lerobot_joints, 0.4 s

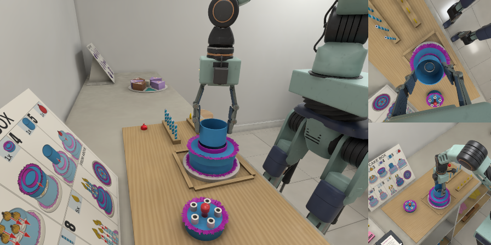R joints -37 38 -41 117 39 39 81, 461 25 139, 1 0 -100, -94 34 -1, 76. Torso joints 426. Base. Camera 708 508 383, -29 -87 -40, -95 31 2
{"j1.pos": -37.3, "j2.pos": 37.7, "j3.pos": -41.3, "j4.pos": 116.9, "j5.pos": 39.1, "j6.pos": 39.5, "j7.pos": 80.7, "grip.pos": 55, "t1.pos": 426.3, "forward.pos": 0.0, "left.pos": 0.0, "turn_left.pos": 0.0}

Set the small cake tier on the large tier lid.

{"j1.pos": -36.9, "j2.pos": 38.1, "j3.pos": -41.0, "j4.pos": 116.6, "j5.pos": 39.2, "j6.pos": 39.6, "j7.pos": 80.6, "grip.pos": 53, "t1.pos": 426.3, "forward.pos": -0.1, "left.pos": 0.0, "turn_left.pos": 0.0}
